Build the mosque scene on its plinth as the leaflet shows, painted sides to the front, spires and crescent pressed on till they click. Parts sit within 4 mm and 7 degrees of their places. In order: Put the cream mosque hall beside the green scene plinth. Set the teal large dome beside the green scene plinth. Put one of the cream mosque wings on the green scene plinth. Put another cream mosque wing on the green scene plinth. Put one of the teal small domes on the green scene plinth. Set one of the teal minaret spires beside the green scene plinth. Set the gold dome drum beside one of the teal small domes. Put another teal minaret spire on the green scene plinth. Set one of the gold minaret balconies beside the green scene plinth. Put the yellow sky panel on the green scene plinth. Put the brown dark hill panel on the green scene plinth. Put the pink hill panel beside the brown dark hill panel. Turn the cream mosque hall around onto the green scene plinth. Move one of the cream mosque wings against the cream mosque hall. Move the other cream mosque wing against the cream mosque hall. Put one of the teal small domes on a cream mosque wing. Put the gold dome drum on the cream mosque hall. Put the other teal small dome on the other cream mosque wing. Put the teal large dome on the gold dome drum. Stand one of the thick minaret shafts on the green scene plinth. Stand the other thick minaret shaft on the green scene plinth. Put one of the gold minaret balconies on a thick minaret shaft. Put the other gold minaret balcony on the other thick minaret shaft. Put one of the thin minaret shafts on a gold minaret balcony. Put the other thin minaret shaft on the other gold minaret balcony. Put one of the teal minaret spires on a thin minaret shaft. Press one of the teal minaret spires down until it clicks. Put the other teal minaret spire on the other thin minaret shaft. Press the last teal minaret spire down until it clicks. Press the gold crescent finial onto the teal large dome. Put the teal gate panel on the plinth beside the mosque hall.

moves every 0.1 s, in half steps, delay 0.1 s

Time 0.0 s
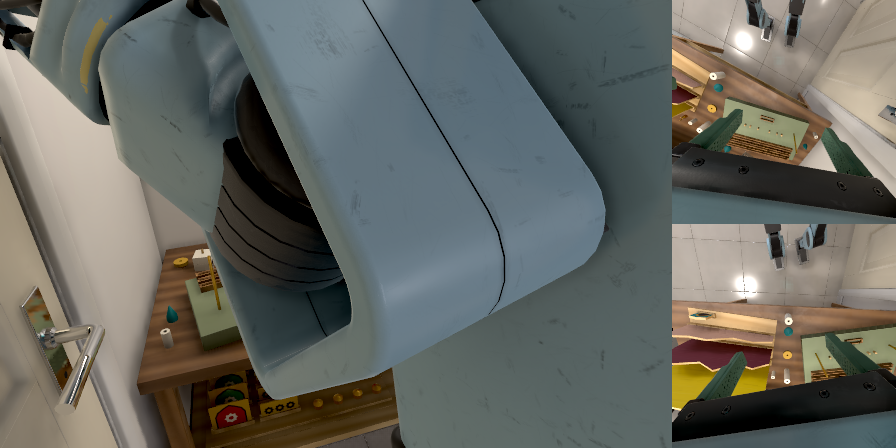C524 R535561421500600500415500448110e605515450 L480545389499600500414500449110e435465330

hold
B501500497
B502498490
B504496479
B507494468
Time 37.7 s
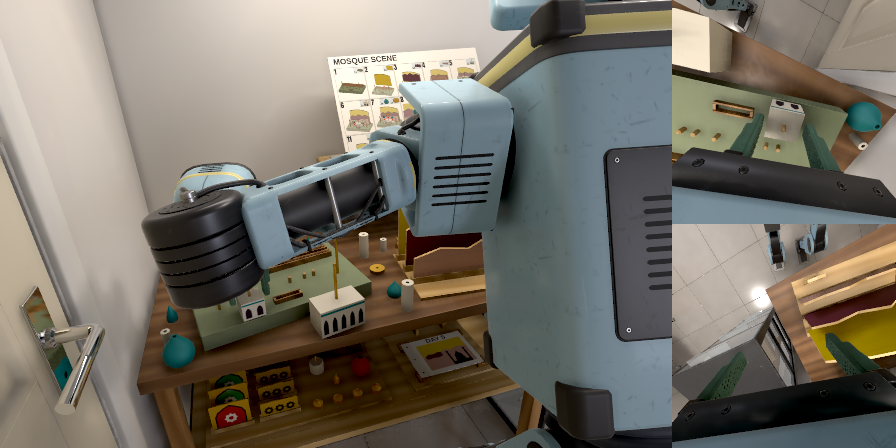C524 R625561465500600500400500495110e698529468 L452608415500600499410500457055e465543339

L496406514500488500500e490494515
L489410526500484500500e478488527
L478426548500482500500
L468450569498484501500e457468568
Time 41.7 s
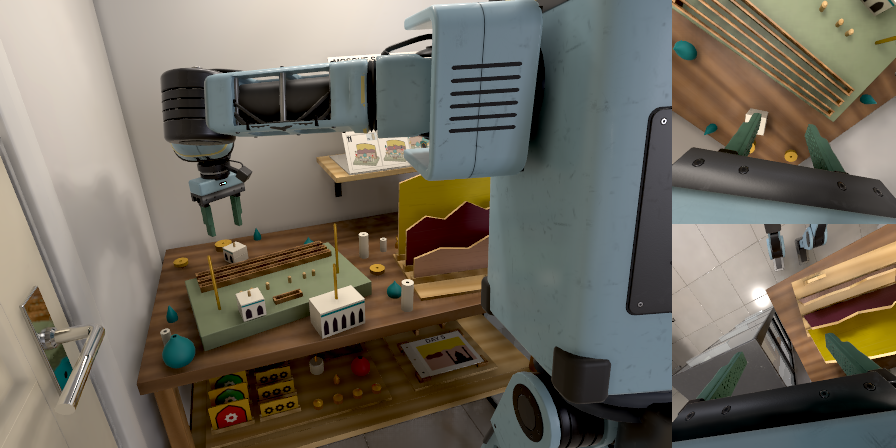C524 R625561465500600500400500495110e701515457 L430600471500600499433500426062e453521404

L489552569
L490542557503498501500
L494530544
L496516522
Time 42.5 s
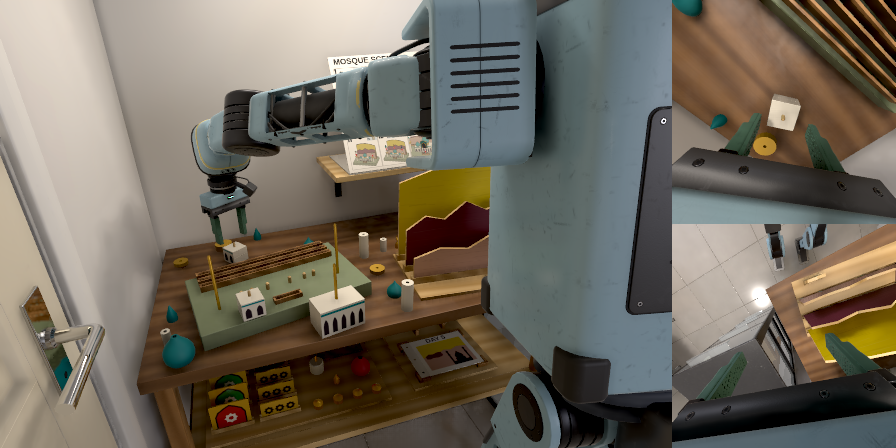C524 R625561465500600500400500495110e701515457 L428612486500600500434500425062e463530423

L501520502
L503538501498500501500
L504542500
L500532500
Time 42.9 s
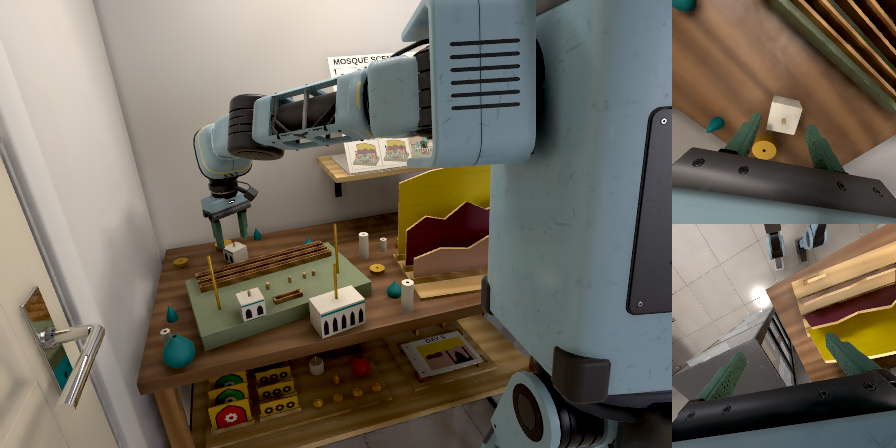C524 R625561465500600500400500495110e701515457 L429617487500600500434499425062e466534425

L498520501
L500510500
L500504500
hold
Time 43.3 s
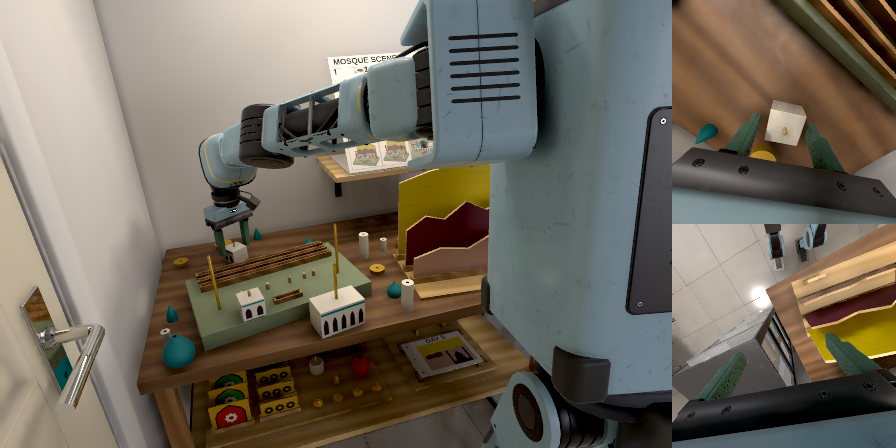C524 R625561465500600500400500495110e701515457 L429621486500600500434499425062e468537427

hold
L500498500500500500460
L500498500500500500460
L500500500500500500460
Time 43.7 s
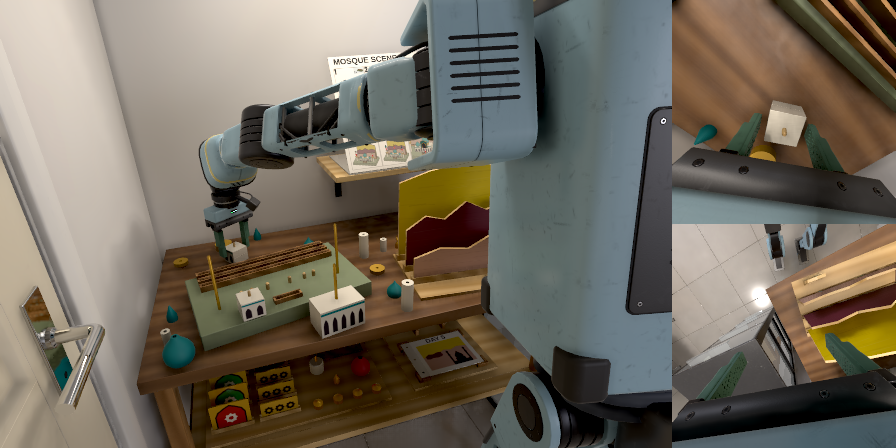C524 R625561465500600500400500495110e701515457 L429621486499600500434499425047e468537427

L500500500500500500490
L500500500500500500490
L500500500500500500490
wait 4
L508478494500492500500
L518456486500484500500
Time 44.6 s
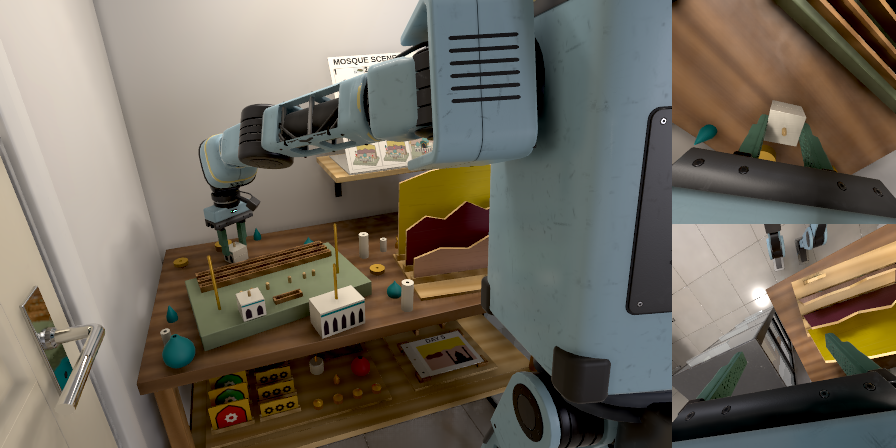C524 R625561465500600500400500495110e701515457 L429621486499600499434499425043e466535425

L528448472502478499500
L541454462501476497500
L547454457499472498500
L554450453499468498500
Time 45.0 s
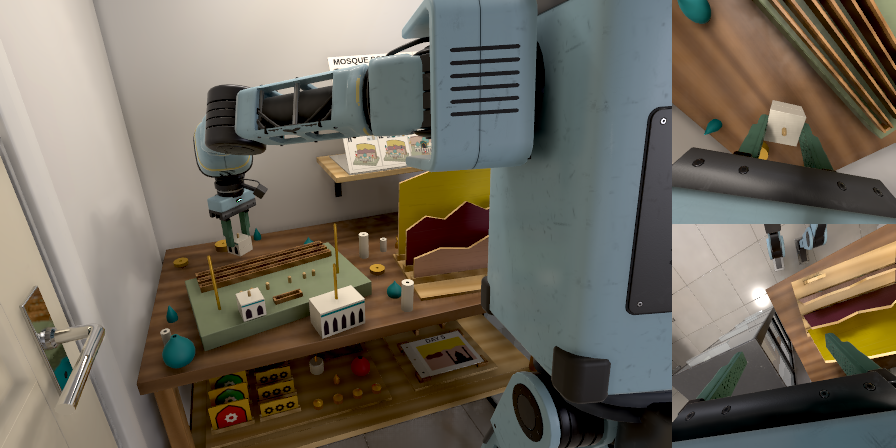C524 R625561465500600500400500495110e701515457 L436610480499600500448500415043e456524410

L560448446499466498500
L562450442499466498500
L564454441499466498500
L567462442499464498500
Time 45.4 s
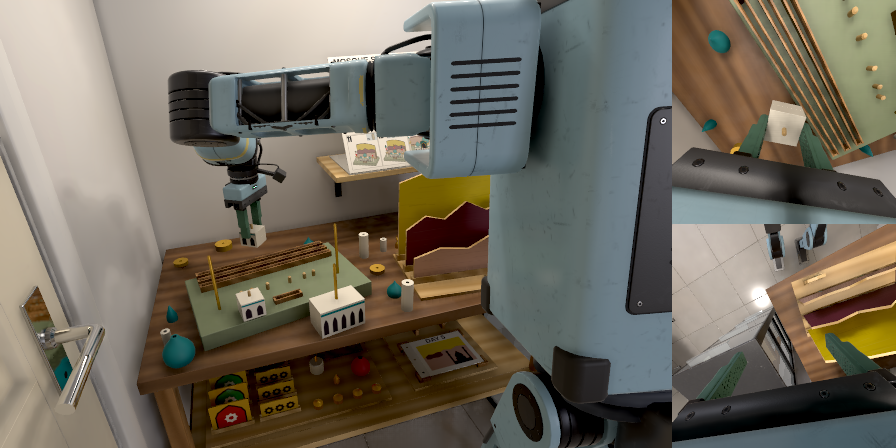C524 R625561465500600500400500495110e701515457 L448599469499600501470500404043e451519393

L569474439499464498500
L570486436499464498500
L570498436500464500500
L570512436498466501500
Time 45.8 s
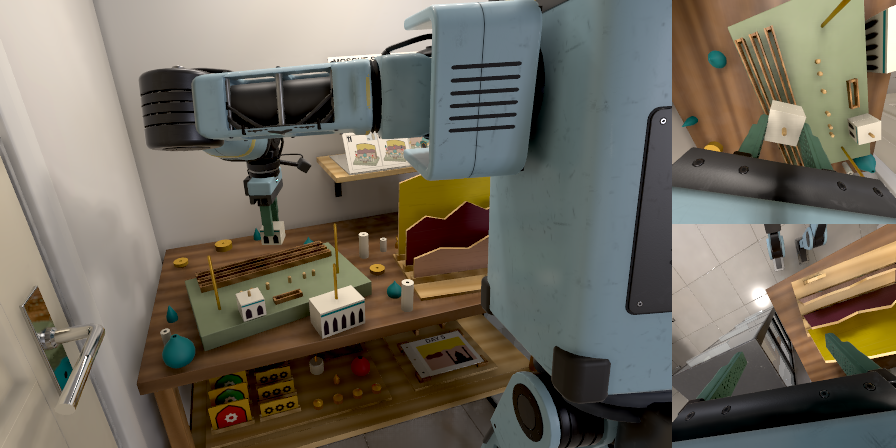C524 R625561465500600500400500495110e701515457 L463595455500600501497501400043e449518380

L570522436499466498500
L568530437499464498500
L564534441500464500500
L561538445500466500500
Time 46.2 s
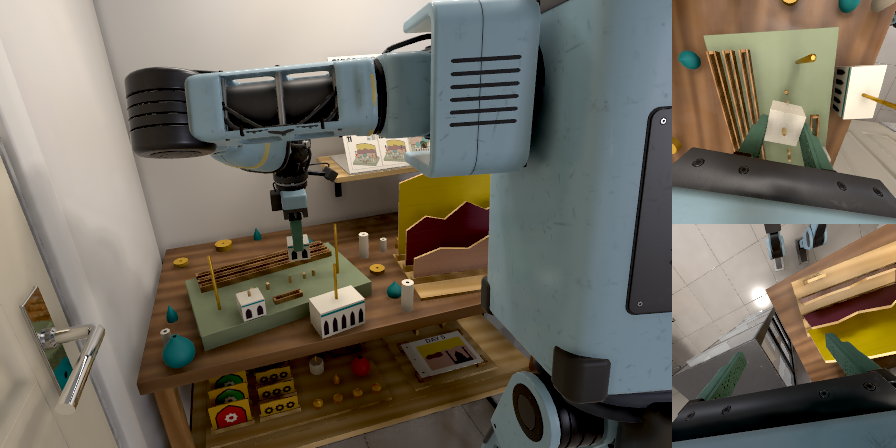C524 R625561465500600500400500495110e701515457 L478600441500600500523500403043e449518374

L552538452499470498500
L535538468499478498500
L520532483500486500500
L508518494
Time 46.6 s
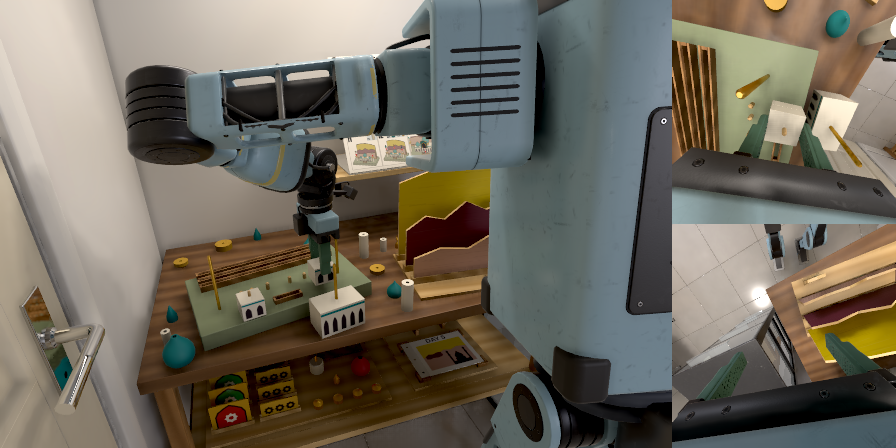C524 R625561465500600500400500495110e701515457 L488608433500600500542500409043e449519375

L501506497500498500500
L500500500
hold
L499502498
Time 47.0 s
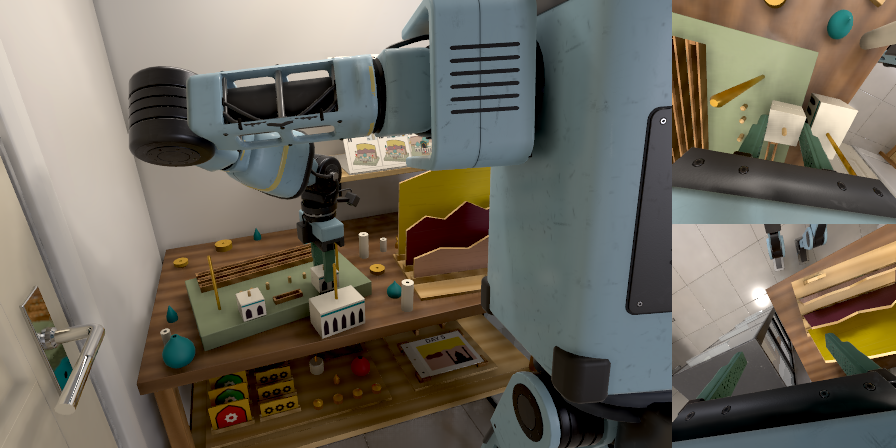C524 R625561465500600500400500495110e701515457 L488610432500600500543500410043e449519375

L494508497
L494514497
L496512497
L497506499
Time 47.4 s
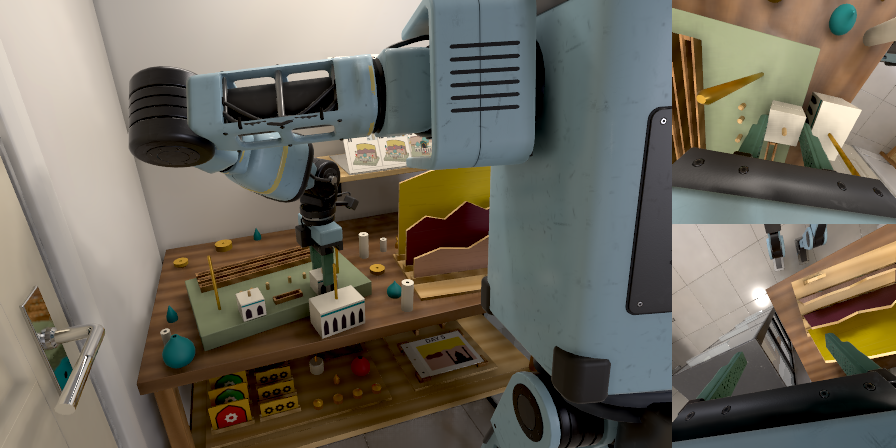C524 R625561465500600500400500495110e701515457 L488612431500600500543500410043e449519375

L500502500499500498500
hold
L500502500
hold
L500502500500500500512
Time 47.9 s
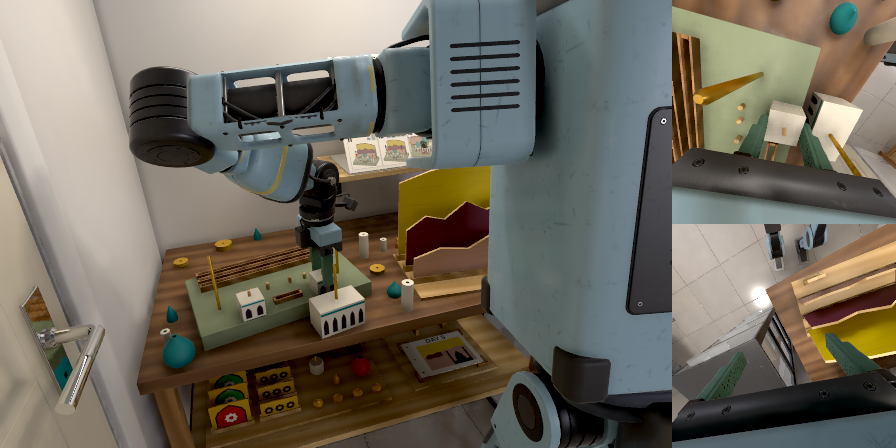C524 R625561465500600500400500495110e701515457 L487612432500600500543500410043e449519375

hold
hold
hold
L500490500
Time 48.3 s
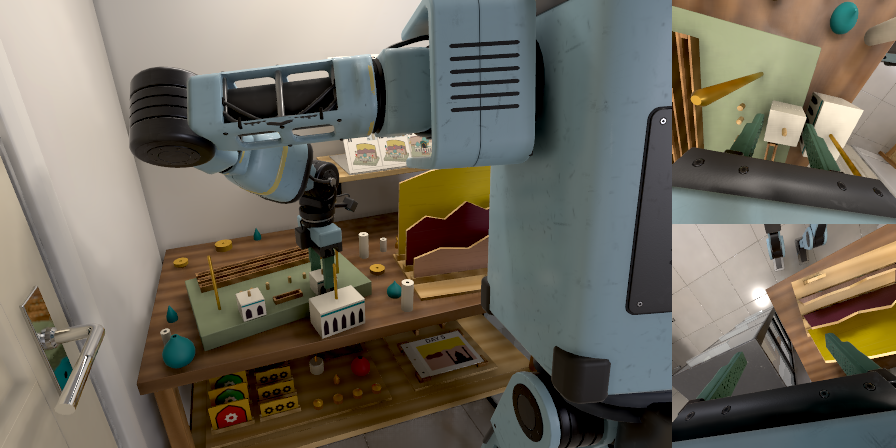C524 R625561465500600500400500495110e701515457 L487612432500600500543500410055e449519376

L500464500
L500440500502504499500
L500432500502516499500
L499444507500528500500
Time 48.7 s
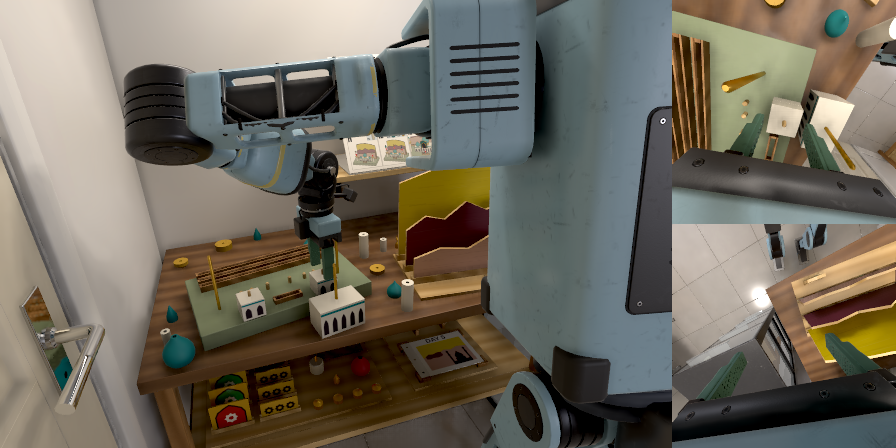C524 R625561465500600500400500495110e701515457 L487603431501600501541500409055e450517370

L493472529498534501500
L485496549498536501500
L482506557500536500500
L483508559500536500500
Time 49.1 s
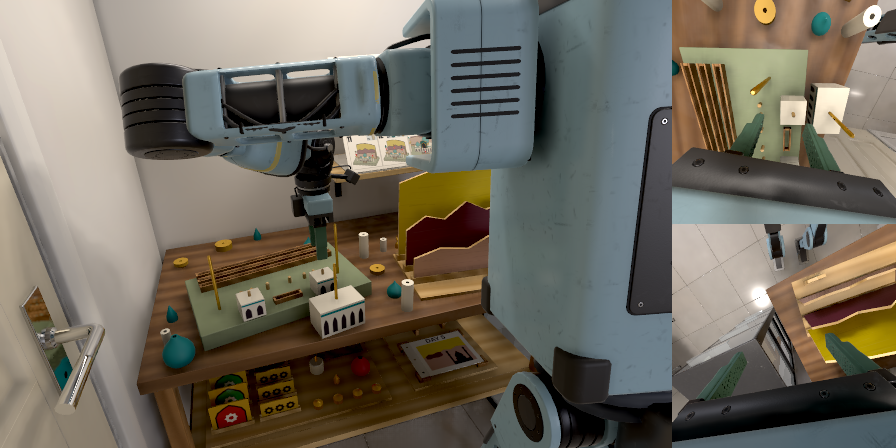C524 R625561465500600500400500495110e701515457 L486598437500600500520500402055e449517373

L485510558500534500500
L485510558500534500500
L483508559502536499500
L483508559502536499500
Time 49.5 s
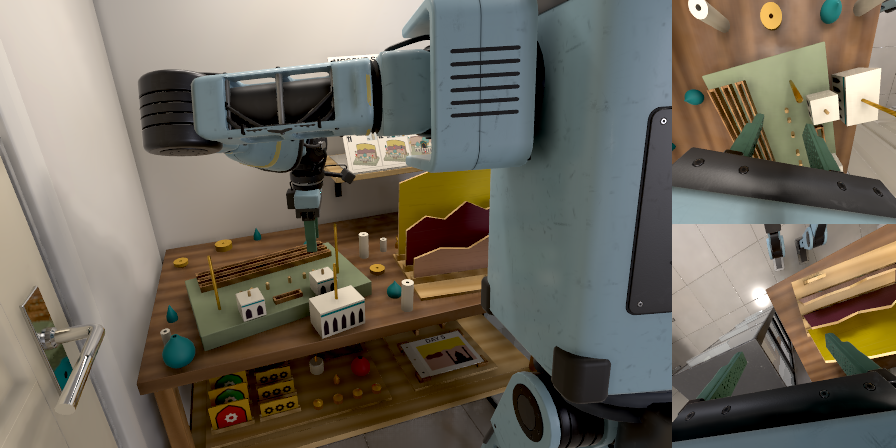C524 R625561465500600500400500495110e701515457 L482600451501600500490500400055e450520386

L483510559500536500500
L484510560501536502500
L484508560501534502500e511502551
L485508558500534500500e513500550
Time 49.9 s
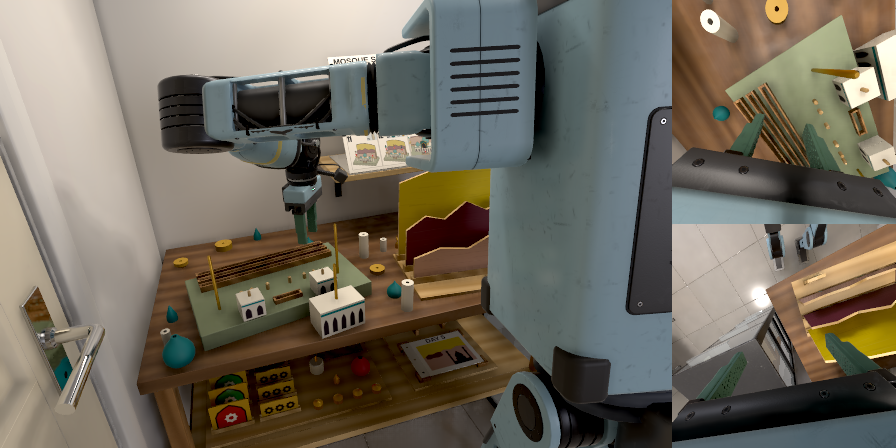C524 R625561465500600500400500495110e701515457 L479602464501600500464500407055e452521397

L483508559502536499500e514504549
L485512558502536499500e515508546
L488514558501536502500e517510550
L491516559501536502500e521510552
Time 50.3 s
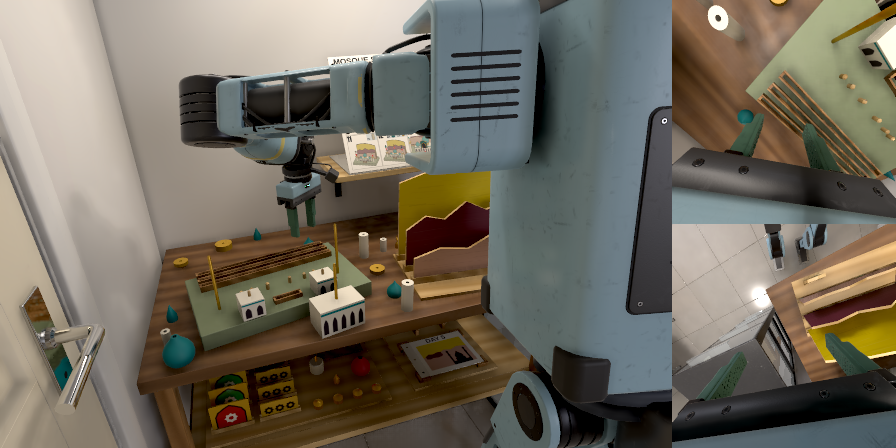C524 R625561465500600500400500495110e701515457 L476604475501600500443501418055e454522405

R500500500 L491518559500534500500
L494520557502534499497
L500530552501536502500
L505534545501534502500
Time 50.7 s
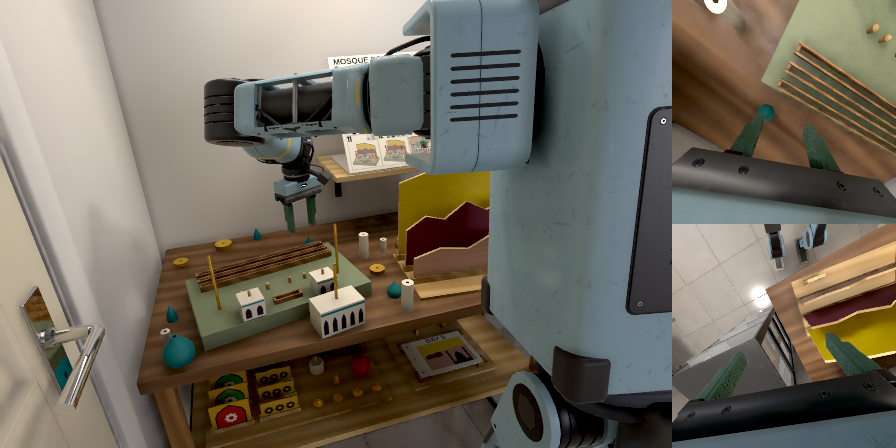C524 R625561465500600500400500495110e701515457 L474609489501600500421501438052e461526419

L513536534500532500500
L515532519500524500500
L509516509503512501500
hold
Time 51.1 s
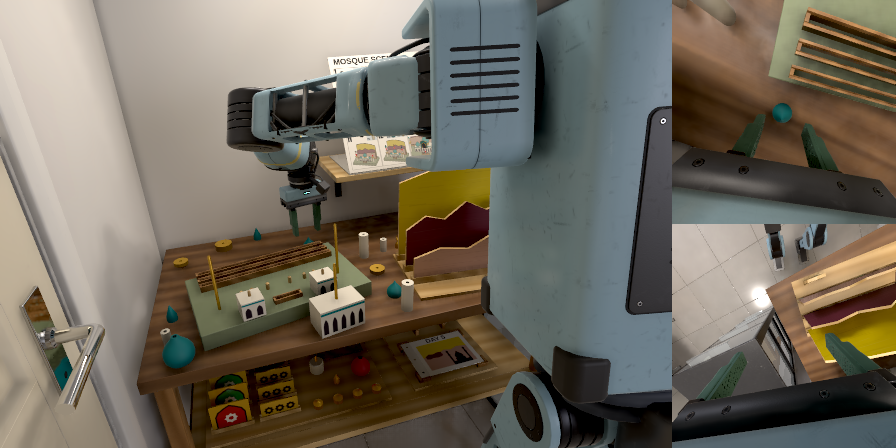C524 R625561465500600500400500495110e701515457 L476616496501600500410500456052e465530425

L500500500500500500500
hold
hold
L499526498
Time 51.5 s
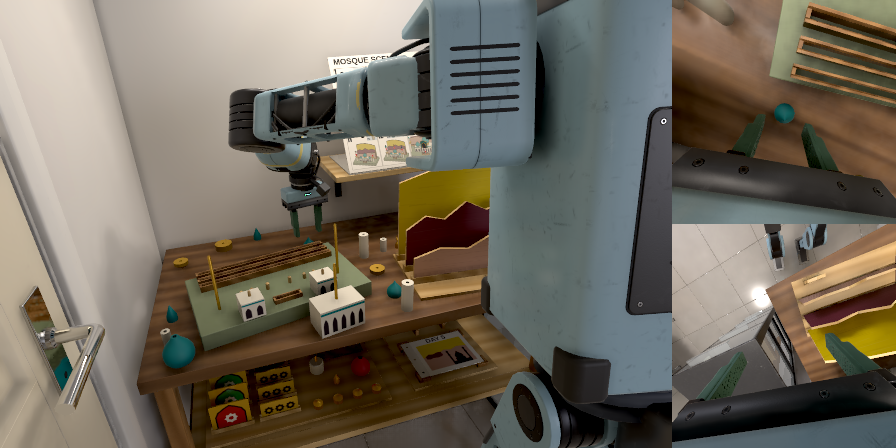C524 R625561465500600500400500495110e701515457 L476616496501600500410500456052e465530425

L499548498501502502500
L499552498
L498538501
L500524500
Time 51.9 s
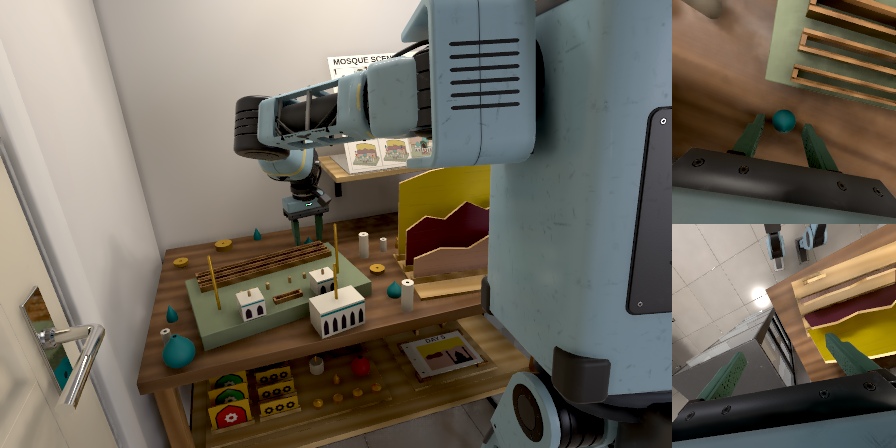C524 R625561465500600500400500495110e701515457 L476625496500600500410500457052e468534427

L500512500
hold
hold
L502500499500500500460
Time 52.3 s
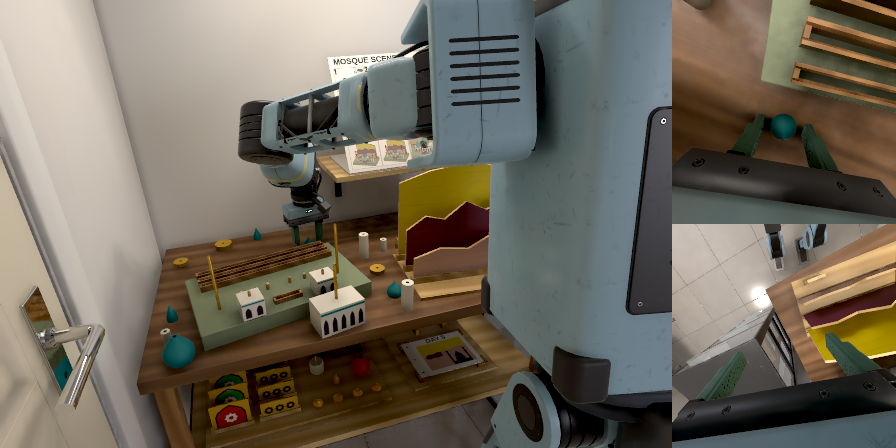C524 R625561465500600500400500495110e701515457 L476627496500600500410500457052e468535427

L500500500500500500460
L500500500500500500460
L500500500500500500467
hold
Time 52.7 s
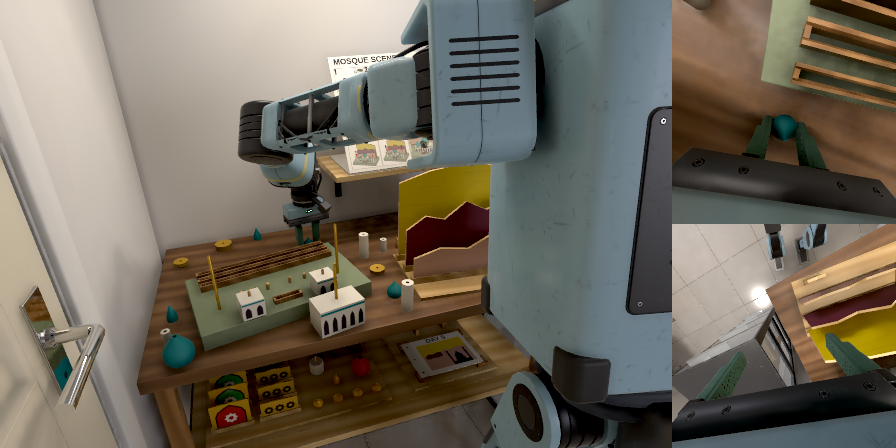C524 R625561465500600500400500495110e701515457 L476627496500600500410500457032e468535427

hold
L500470500
L500436500
L500410500
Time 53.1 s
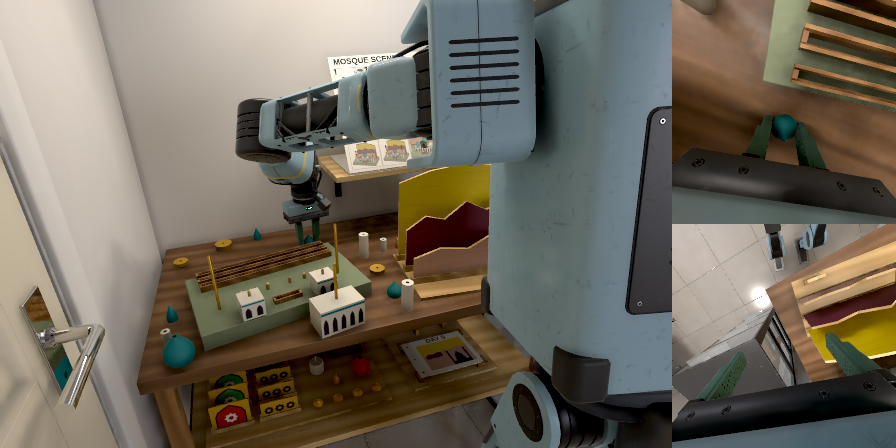C524 R625561465500600500400500495110e701515457 L476623496500600501410500457032e467534427

L502402495497498499500
L504396486e475450475
L509398475e473452467
L516408453e469462451
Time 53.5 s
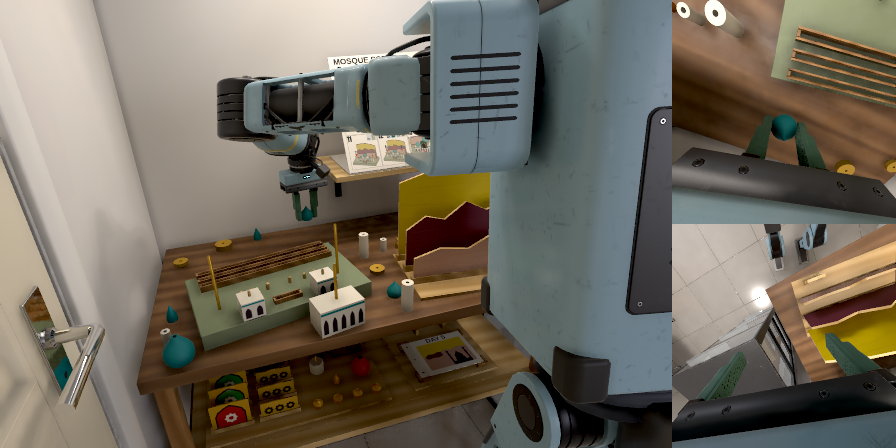C524 R625561465500600500400500495110e701516457 L477598493500600500410500456032e460522419

L521422432e466470436
L524446413
L527468402
L528482399
